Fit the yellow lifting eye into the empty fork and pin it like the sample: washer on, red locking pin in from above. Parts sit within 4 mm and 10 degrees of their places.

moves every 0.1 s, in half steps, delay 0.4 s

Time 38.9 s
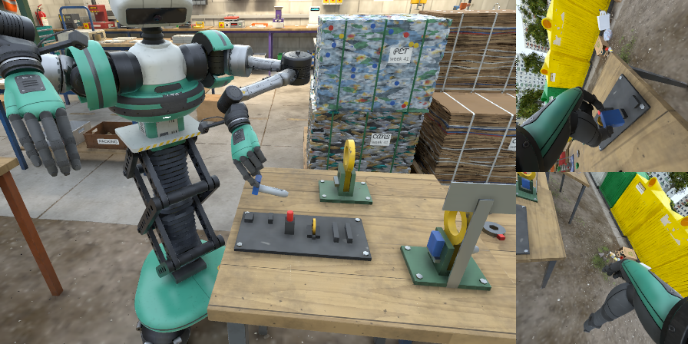C530 R417558371500600500563500422096t515488623i521606624m504606625r487607622l472604602e327528426 L500605427550586494512500599016t518475624i518432625m506456563r490459557l478459551e532553519

L573504579e488496611
L573510558e486498590
L569516535e487502560
L555516513e493498529
L539512501e498500513
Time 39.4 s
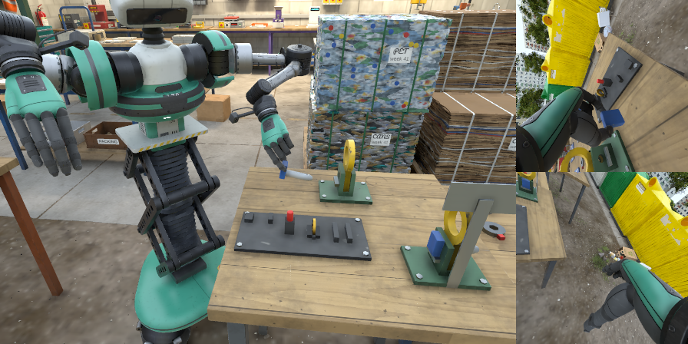C530 R417558371500600500563500422096t515488623i521606624m504606625r487607622l472604602e327528426 L520606451550587494512501599016t518475624i518432625m506455563r490458556l478458551e536552550

L519504497
L506500499
hold
hold
hold
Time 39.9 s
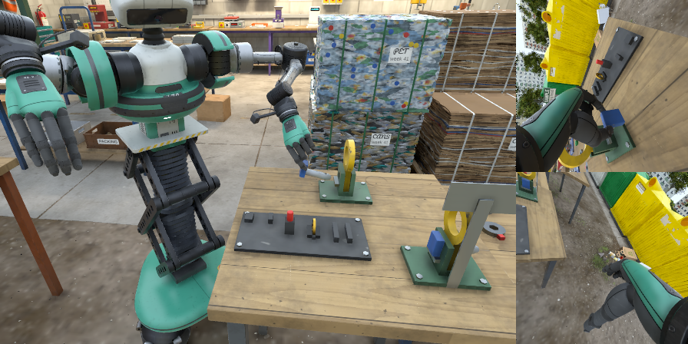C530 R417558371500600500563500422096t515488623i521606624m504606625r487607622l472604602e327528426 L534609457549587494512500599016t518475624i518432625m506455563r490458556l478458551e534552564

L506492499
L514488497
L521486497497500499500
L521492497
L520500498
